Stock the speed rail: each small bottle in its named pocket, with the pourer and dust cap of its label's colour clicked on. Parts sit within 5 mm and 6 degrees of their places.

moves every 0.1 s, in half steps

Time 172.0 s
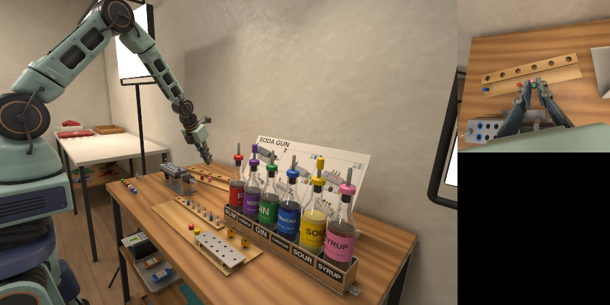C514 R479572507530586540579501439014e419447434

R563452423498514500500
R565450421500516500500
R563452423500516500500e496476459
R563452423500514500500
R561452422498514500500
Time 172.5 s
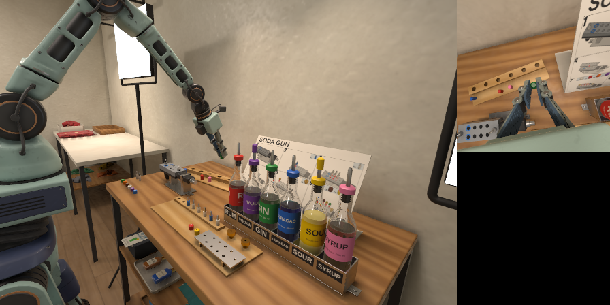C514 R497557484536587535569501428014e420439420

R563450419498516500500
R561452420500516500500
R559454420500516500500
R560452416500514498500
R556454414500514500500
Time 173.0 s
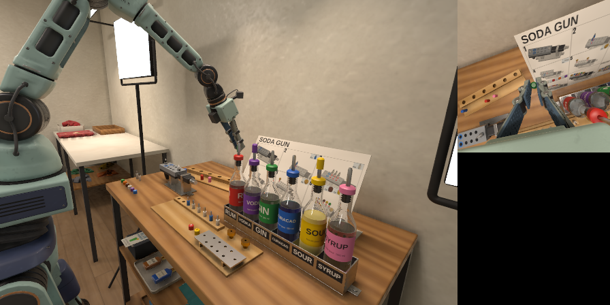C514 R512546464540587530560500420014e419435410

R552456413500516500500
R548458410498516500500
R545462404498516500500
R539466403500516500500
R536468398500516498500
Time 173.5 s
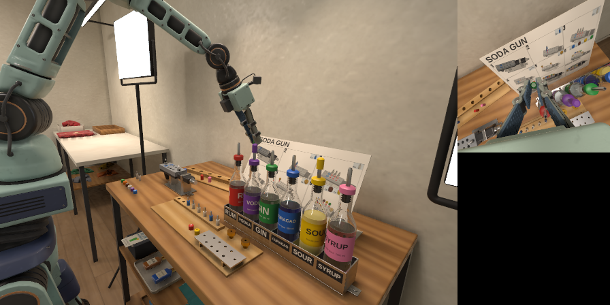C514 R526534436544587523546501411014e418433402

R531472395500516500500
R524476397500516500500
R522478398498516500500
R517480403498514500500
R512486425500512500500
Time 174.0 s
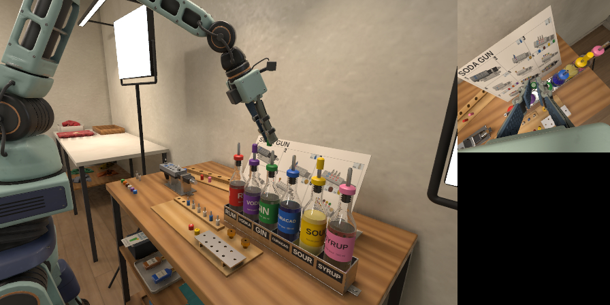C514 R531528409547587517533500406014e418432395

R508490447500508500500
R505496468498506500500
R502498484
R501500494
hold
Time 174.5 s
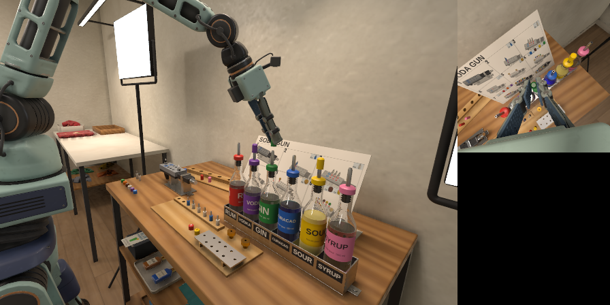C514 R532526403548587515530500405014e418432393

hold
hold
R498508500
R496514499
R498518500
R500518500
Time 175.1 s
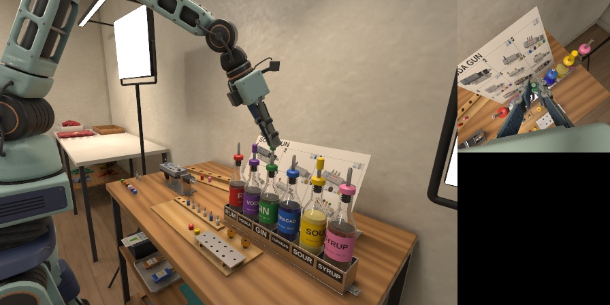C514 R532529402548587515530500405014e418432393

R500522502
R500526502
R500518500
hold
hold
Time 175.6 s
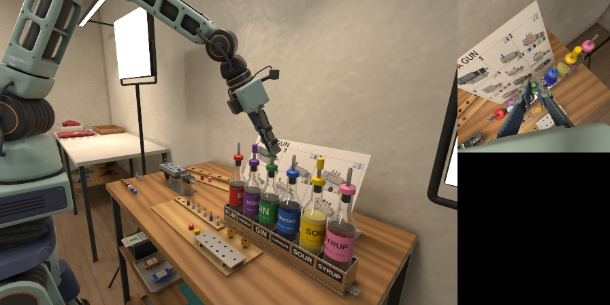C514 R532534403548587515530500405014e420433392

R500514500500500502500
R500530500499500506500
R498536500
R498544500499500508500
hold
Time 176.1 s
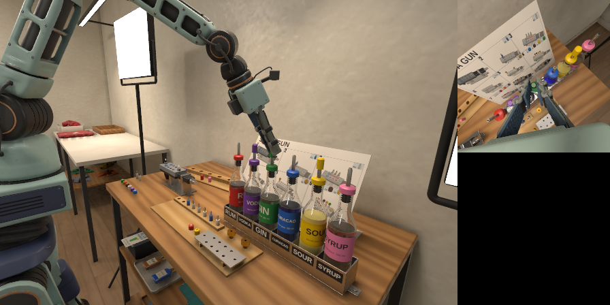C514 R532534403548587515530500404014e421434393

R498540500
R498522500499500504500
R498504500500498500500
R500494500
R500488500500500500500
